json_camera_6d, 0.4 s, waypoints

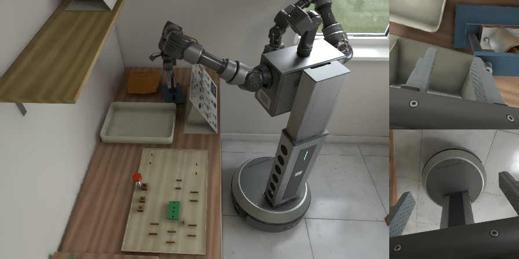R 471 -412 1832, 2 68 73, 93 -29 24, 110. L -143 -306 1698, 2 68 73, -1 -73 68, 46. Base. Camera 2063, -2 -68 -73
{"right": {"position": [0.471, -0.412, 1.832], "rotation": [-0.377, -0.672, 0.637, 0.926, -0.289, 0.243], "gripper": 0.110}, "left": {"position": [-0.143, -0.306, 1.698], "rotation": [-1.000, 0.021, 0.009, -0.009, -0.733, 0.680], "gripper": 0.046}, "base": [0.000, 0.000, 0.000]}

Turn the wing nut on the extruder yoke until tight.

{"right": {"position": [0.471, -0.413, 1.832], "rotation": [-0.377, -0.672, 0.637, 0.926, -0.289, 0.242], "gripper": 0.110}, "left": {"position": [-0.144, -0.327, 1.718], "rotation": [-0.942, 0.260, -0.211, -0.334, -0.685, 0.647], "gripper": 0.046}, "base": [0.000, 0.000, 0.000]}
